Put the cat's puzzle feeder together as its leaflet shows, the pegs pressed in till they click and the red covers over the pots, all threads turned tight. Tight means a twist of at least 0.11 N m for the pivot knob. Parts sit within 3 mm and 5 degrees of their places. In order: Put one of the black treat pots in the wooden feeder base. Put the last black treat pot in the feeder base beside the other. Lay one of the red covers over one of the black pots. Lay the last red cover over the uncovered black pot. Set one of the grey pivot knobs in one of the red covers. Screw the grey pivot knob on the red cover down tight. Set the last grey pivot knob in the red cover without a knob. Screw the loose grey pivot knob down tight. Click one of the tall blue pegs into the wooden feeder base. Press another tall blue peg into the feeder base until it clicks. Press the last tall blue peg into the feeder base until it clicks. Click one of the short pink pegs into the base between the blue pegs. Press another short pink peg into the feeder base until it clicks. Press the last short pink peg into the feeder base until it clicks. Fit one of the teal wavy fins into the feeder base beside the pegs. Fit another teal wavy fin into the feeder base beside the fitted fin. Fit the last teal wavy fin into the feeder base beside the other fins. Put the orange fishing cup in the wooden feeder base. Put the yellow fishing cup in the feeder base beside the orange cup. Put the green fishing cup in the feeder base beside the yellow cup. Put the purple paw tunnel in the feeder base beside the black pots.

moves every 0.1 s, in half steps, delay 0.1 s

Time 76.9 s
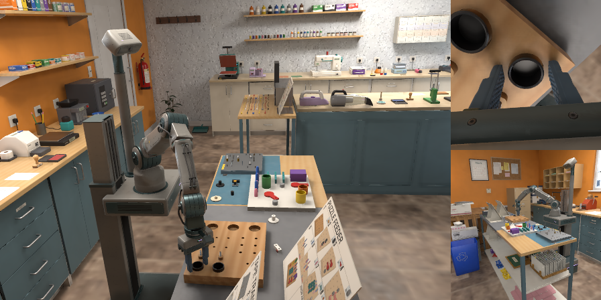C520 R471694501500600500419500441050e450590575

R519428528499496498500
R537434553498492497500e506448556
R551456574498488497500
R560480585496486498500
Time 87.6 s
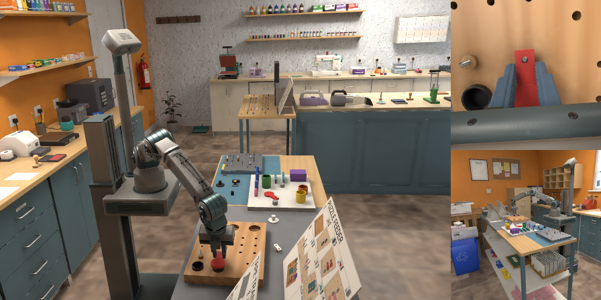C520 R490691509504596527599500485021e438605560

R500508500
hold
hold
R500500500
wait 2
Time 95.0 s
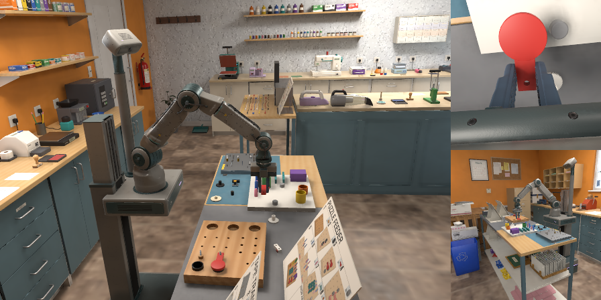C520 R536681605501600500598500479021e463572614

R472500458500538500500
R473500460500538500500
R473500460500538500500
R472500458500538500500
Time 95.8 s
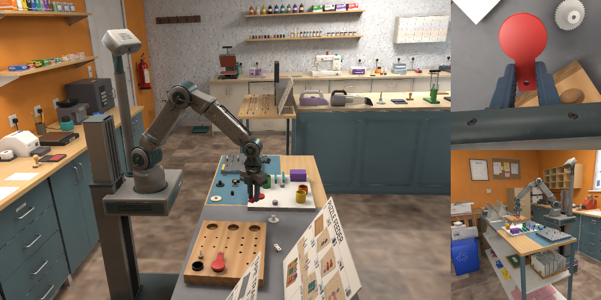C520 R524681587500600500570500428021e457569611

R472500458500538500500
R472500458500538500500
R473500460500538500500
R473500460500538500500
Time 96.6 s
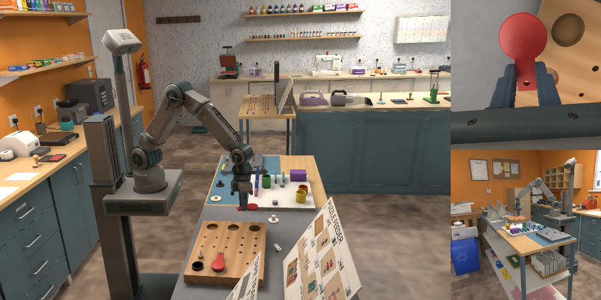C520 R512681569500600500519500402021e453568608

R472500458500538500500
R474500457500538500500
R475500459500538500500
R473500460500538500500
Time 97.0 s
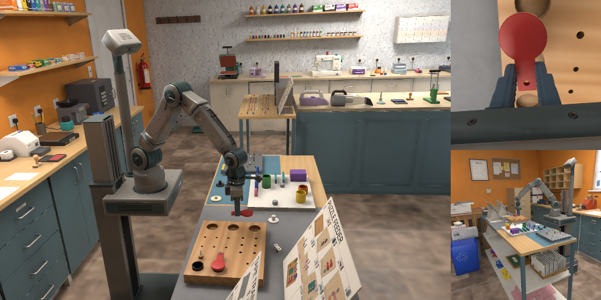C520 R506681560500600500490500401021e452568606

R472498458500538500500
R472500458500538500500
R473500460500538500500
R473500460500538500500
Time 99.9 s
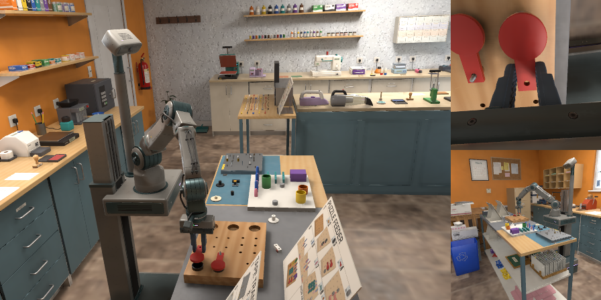C520 R472686511500600500401500514021e453583585

R500508497
R500510500
R500510500
R500510500
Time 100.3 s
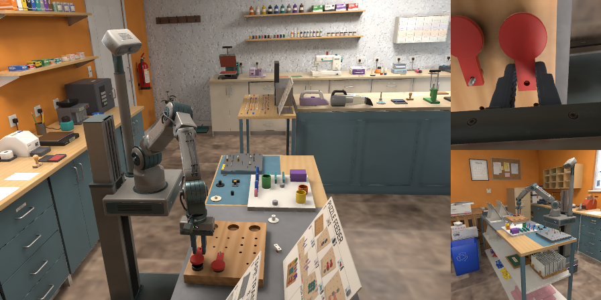C520 R472688510500600500401500514021e453584584

R500512500
R498512501
R500510500
R500510500
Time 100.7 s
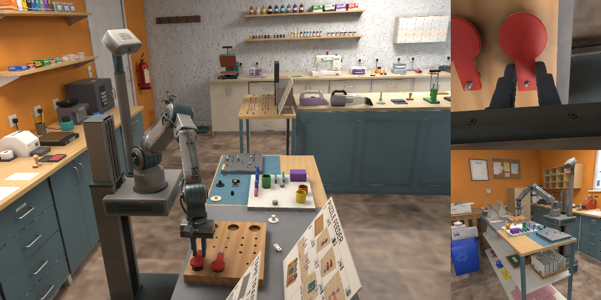C520 R472691510500600500401500514021e454585583

R500512500
R500510500
hold
hold
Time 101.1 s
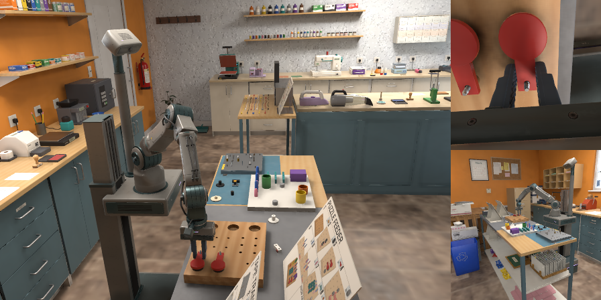C520 R472692510500600500401500514021e454586582

R500504500500500500511
hold
hold
R501500502
R501492502
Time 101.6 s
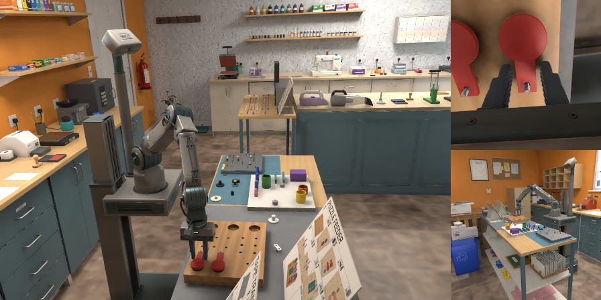C520 R472693510500600500401500514032e454586582

R500468500
R502446506500498500500
R521436529500488500500
R539444556500478500500
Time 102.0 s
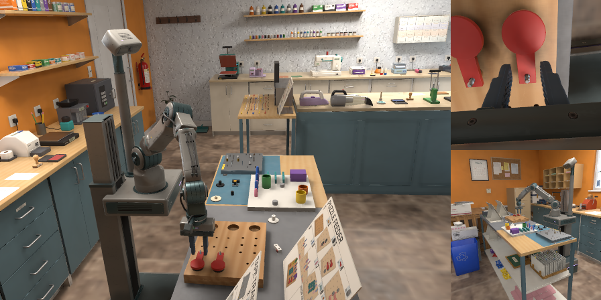C520 R473686511501600500401501513032e453583584

R555464573500470500500
R559484581500464500500
R563496586500464500500
R563500586500464500500
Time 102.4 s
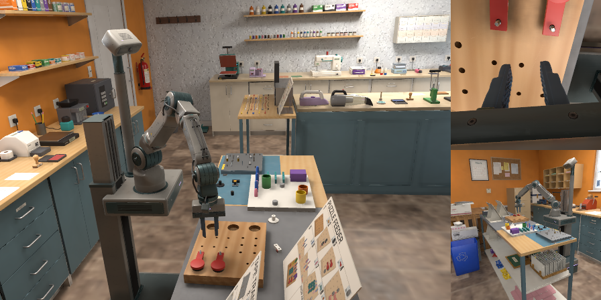C520 R485678527501600500401501488032e454573598

R563500586500464500500
R563500586501464502500
R564500584500464500500
R564500584500464500508
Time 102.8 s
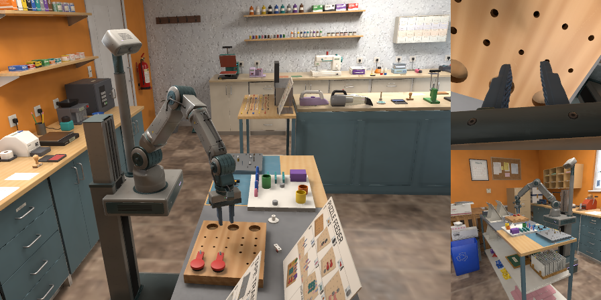C520 R498678544500600500406500465032e456571605

R563500586500464500500
R563498586500464500500
R563498586500464500500
R563500586500464500500
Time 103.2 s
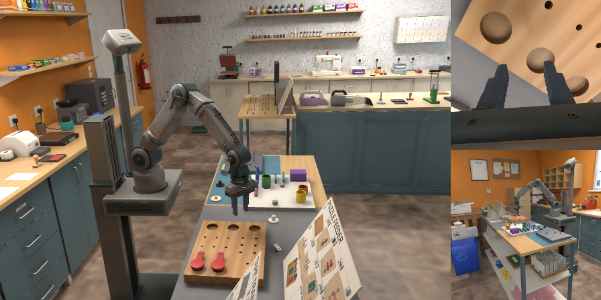C520 R514678565500600499422500438040e459570615

R563502586500464500500
R563500586500464500500
R563498586500464500500
R563500586501464502500
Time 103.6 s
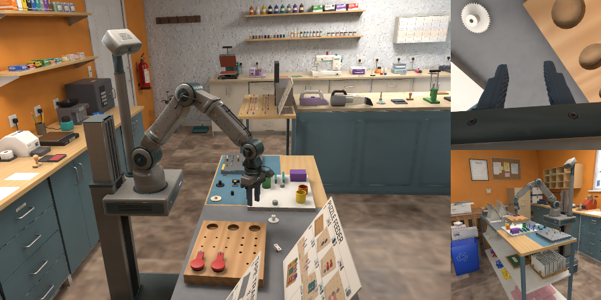C520 R528678583500600499441500419040e464571621

R564500584503464500500
R563502583502464499500
R560504583499466498500
R556508578500468500500
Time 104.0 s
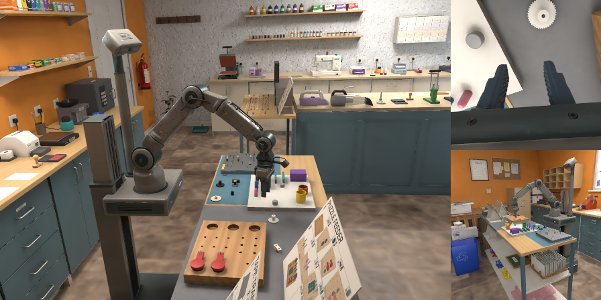C520 R542678602500600500465500406040e470575627

R544516559500474500500
R528520536500484500500
R512512519500492500500
R504504505
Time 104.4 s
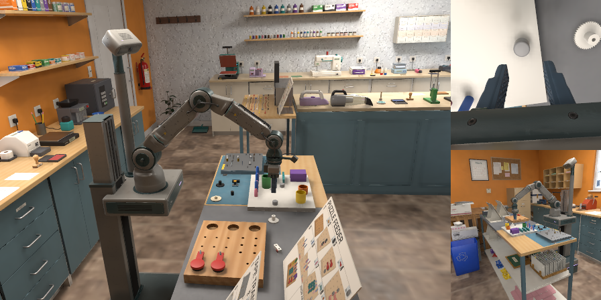C520 R550682613500600500481500402040e475580630

hold
hold
R502522499
R503544498
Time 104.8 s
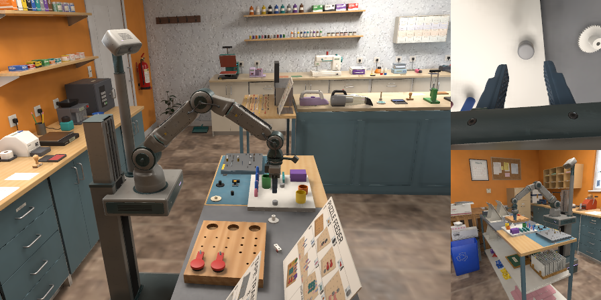C520 R550682613500600500482500402040e476581629

R503556498502500499500
R502554499
R500548500
R500542500e518520506
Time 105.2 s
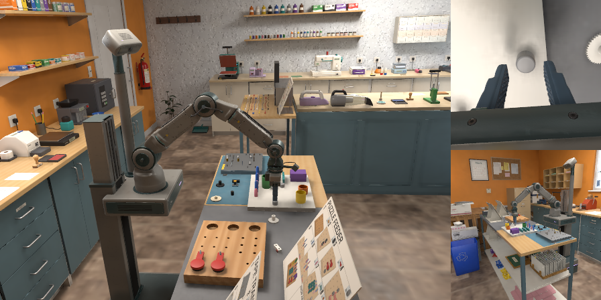C520 R551694613500600500482500402040e480586628

R500524500e511512507
R498508501
hold
R500498500500500500478
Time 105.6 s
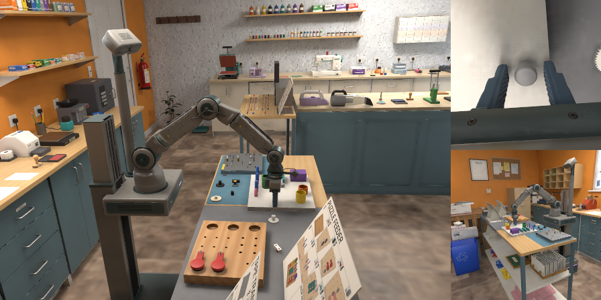C520 R551698613500600500482500402040e481587629

hold
hold
R500500500
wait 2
R500472500500500500490
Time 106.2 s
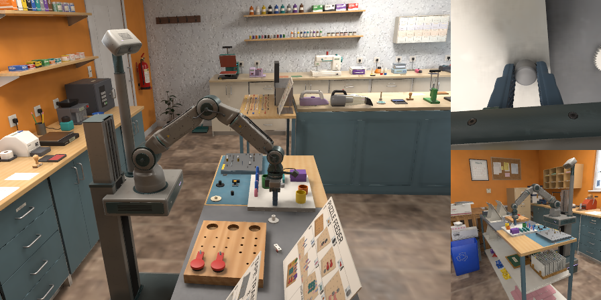C520 R551698613500600500482500402024e481587629

R498442497
R486422476500492500500
R473424453500486500500
R460448430500478500500
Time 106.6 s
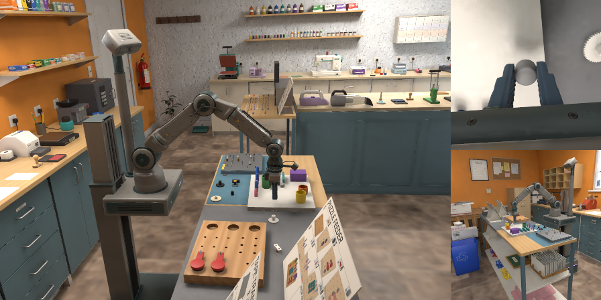C520 R550688611501600500484500401024e477582629

R450474414500472503500
R446490405500472503500
R446498405500472500500
R444500407500470500500
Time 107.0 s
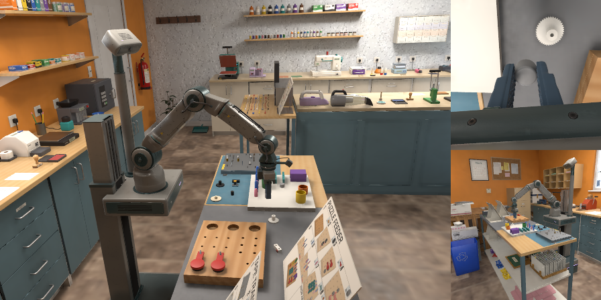C520 R539680593500600500503500400024e468575620

R446500405500470500500
R446500405500470500500
R446500405500470500500
R446500405500470500500
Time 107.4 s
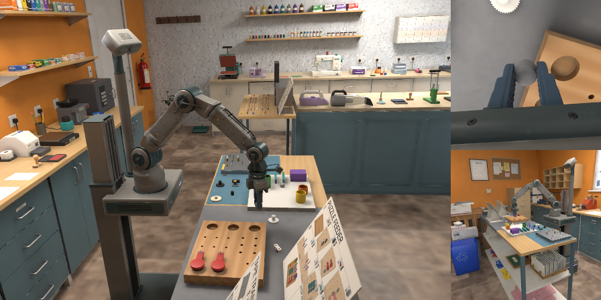C520 R525680570500600500528500404024e460574606

R446500405498470501500
R446500405498470501500
R447500407500470500500
R446500405500472500500
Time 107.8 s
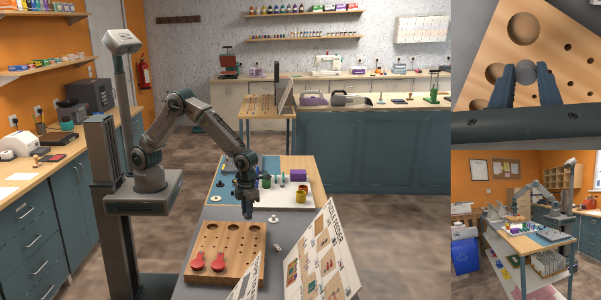C520 R515680552500600500547500412024e455574598

R446500405500472500500
R446500405500470500500
R446500405500470500500
R447504407500470500500
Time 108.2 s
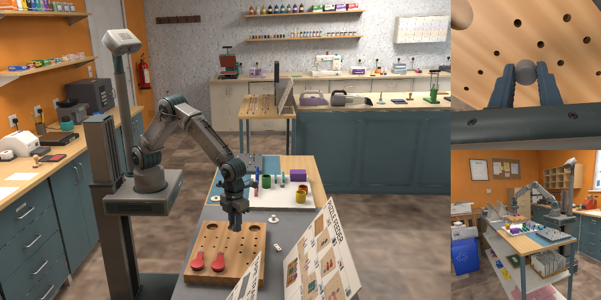C520 R502680532500600500565500424024e448578586

R451508412500472500500
R462518433500480500500
R476526460500488500500
R489520483497494500500
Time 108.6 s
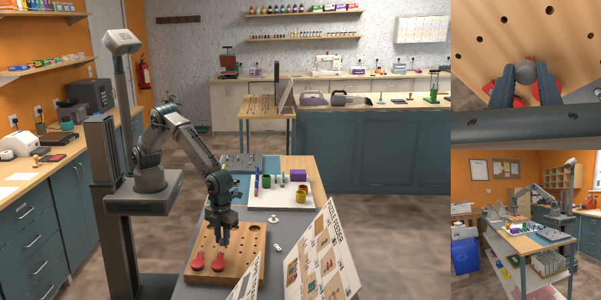C520 R492683514500600501579500439024e443584576

hold
hold
hold
hold
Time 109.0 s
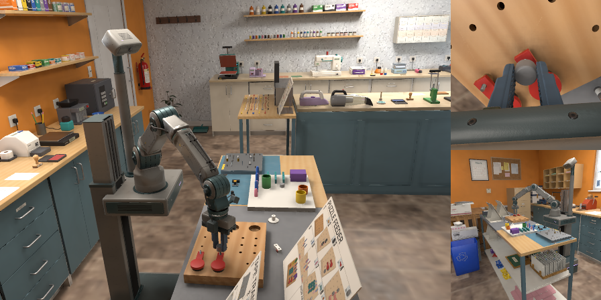C520 R490685511500600499581499441024e442586574

R501502502
R502506503501500502500
R501510502
R500512500
R498512501
